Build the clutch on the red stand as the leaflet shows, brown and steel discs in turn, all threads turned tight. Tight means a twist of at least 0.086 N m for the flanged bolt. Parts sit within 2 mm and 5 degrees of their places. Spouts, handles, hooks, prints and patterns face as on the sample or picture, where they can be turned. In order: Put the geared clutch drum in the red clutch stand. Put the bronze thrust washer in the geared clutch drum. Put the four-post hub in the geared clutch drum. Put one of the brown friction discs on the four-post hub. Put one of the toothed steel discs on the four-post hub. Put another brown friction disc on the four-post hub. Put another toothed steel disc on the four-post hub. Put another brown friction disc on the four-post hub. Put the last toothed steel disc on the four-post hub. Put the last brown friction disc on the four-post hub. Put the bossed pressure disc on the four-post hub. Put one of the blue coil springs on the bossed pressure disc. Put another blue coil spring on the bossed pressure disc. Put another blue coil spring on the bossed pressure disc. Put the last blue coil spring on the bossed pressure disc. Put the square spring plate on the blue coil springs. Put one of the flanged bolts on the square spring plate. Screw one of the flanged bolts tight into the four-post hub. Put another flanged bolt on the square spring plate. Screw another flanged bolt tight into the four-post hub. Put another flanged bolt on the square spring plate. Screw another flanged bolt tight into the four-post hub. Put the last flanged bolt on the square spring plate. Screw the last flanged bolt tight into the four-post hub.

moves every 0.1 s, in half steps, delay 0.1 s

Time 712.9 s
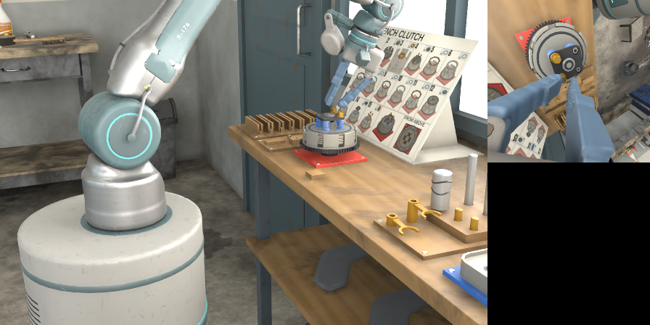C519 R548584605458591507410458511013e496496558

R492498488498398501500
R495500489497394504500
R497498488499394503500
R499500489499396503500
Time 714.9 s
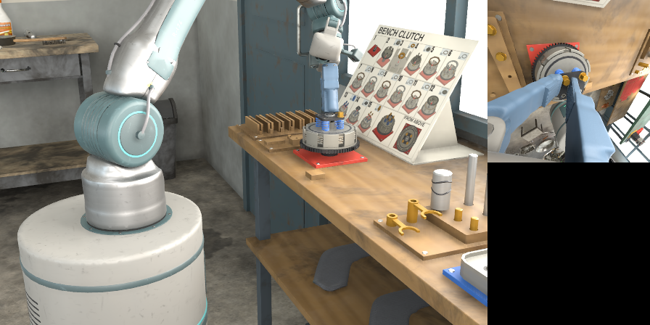C519 R548588601499590457501457410013e485493568

hold
R499502498502502499487
hold
hold
R499502498500500500500
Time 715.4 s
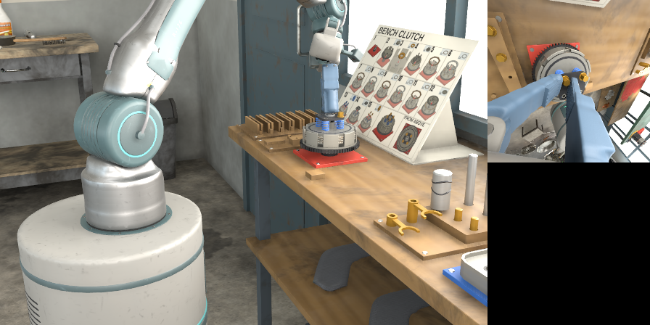C519 R548589601499591457500457409010e485493568

hold
hold
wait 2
R496508497502524499500
R496514500502546499500
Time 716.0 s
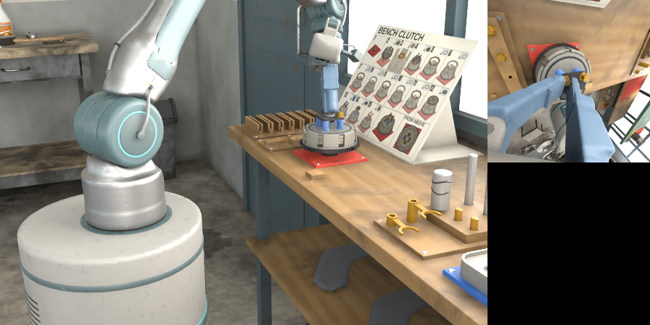C519 R548589601499590457500457410008e485494568

R494514501501564502500
R494514501501570502500
R494514501501564502500
R496514500501552502500
